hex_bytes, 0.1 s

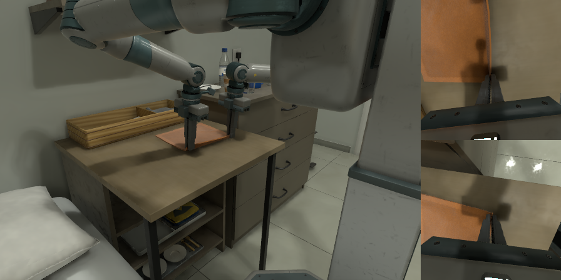R 84 385 1040, -7 100 6, 72 9 -69, 5. L -77 374 892, -6 100 6, 72 9 -69, 4. Base. Camera 1160, 0 37 93, 100 1 0

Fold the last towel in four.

7E680B7D57F78097FFFB07E381E7FD800800800F60800800800
